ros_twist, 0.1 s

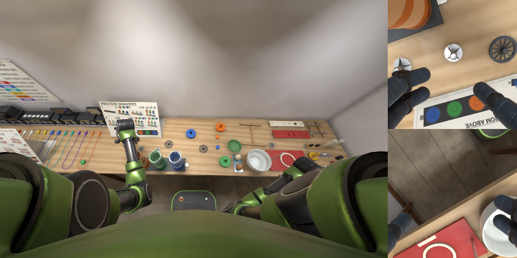R 191 -520 213, 0 0 -100, 48 88 0, 88, tips 0 -53 145, 12 52 147, -12 52 147. L 482 416 173, 0 -1 -100, 42 91 -1, 46, tips 0 31 145, 12 -32 147, -12 -32 147. Base. Camera 100 0 968, 50 0 -86, 0 -100 0

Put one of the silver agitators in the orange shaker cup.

right_twist: {linear: {x: 0.000, y: 0.000, z: 0.000}, angular: {x: 0.00, y: 0.00, z: 0.00}}
right_gripper: {position: 0.089}
right_thumb: {thumb_x: 0.000, thumb_y: 0.000, thumb_z: 0.000}
right_index: {index_x: 0.000, index_y: 0.000, index_z: 0.000}
right_middle: {middle_x: 0.000, middle_y: 0.000, middle_z: 0.000}
left_twist: {linear: {x: 0.004, y: 0.003, z: -0.134}, angular: {x: 0.00, y: 0.00, z: 0.00}}
left_gripper: {position: 0.028}
left_thumb: {thumb_x: 0.000, thumb_y: 0.000, thumb_z: 0.000}
left_index: {index_x: 0.000, index_y: -0.009, index_z: -0.005}
left_middle: {middle_x: 0.000, middle_y: 0.000, middle_z: 0.000}
cmd_vel: {linear: {x: 0.000, y: 0.000}, angular: {z: 0.00}}
